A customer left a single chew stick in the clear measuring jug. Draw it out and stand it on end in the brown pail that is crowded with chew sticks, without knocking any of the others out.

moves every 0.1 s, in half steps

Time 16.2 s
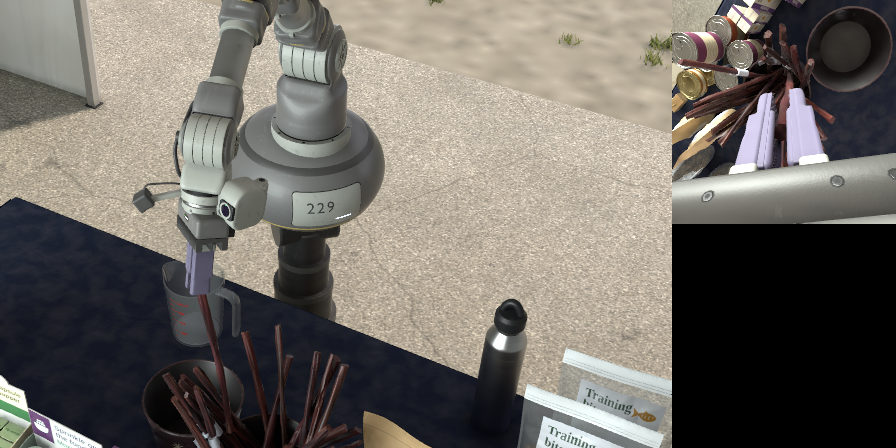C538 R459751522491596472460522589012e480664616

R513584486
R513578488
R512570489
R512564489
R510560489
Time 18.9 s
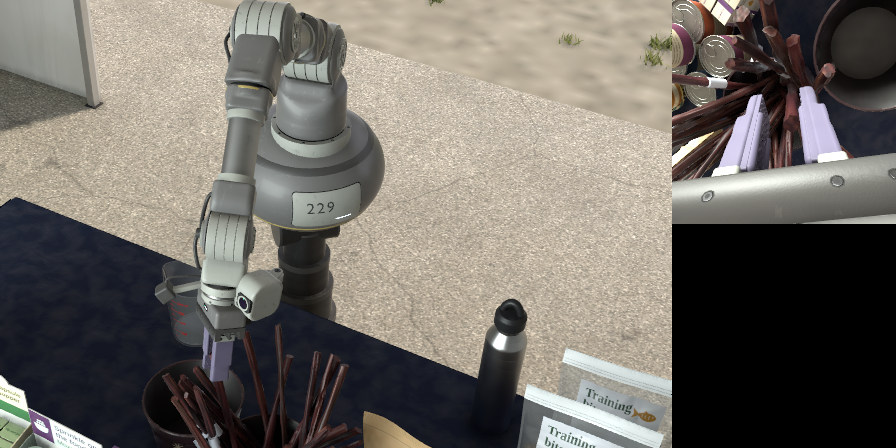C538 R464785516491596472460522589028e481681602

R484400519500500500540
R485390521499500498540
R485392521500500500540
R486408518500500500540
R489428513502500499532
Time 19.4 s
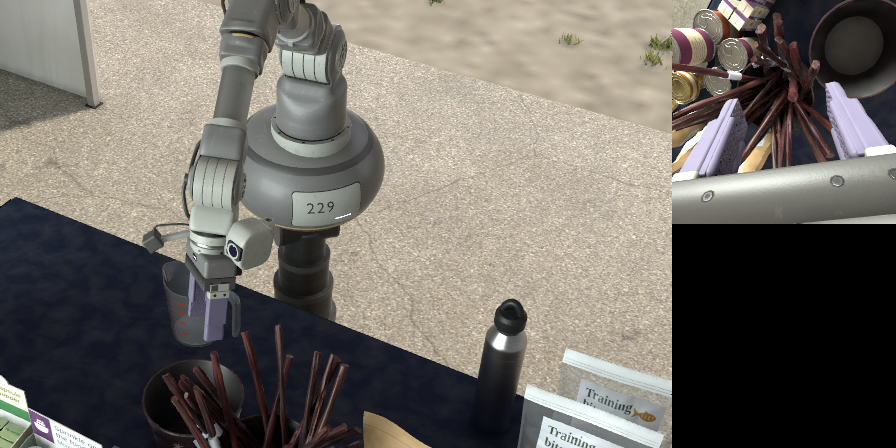C538 R461763520491595471460523589068e480669611

R494458508
R497480503
hold
hold
hold
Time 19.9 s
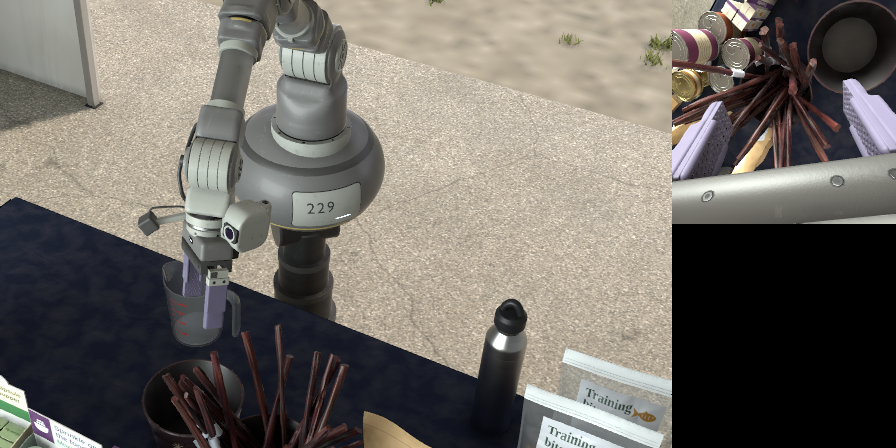C538 R460758521491596472460522589094e479667613

hold
hold
hold
hold
hold
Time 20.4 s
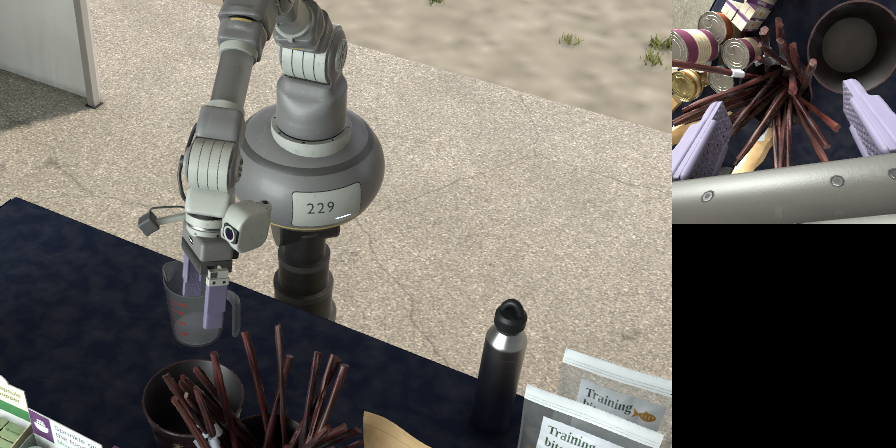C538 R460758521491596472460522589094e479667613

hold
hold
hold
hold
hold
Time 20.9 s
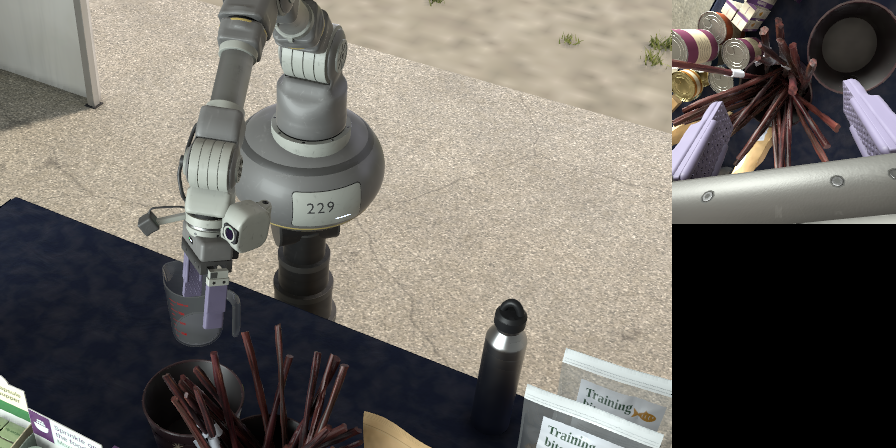C538 R460758521491596472460522589094e479667613

done
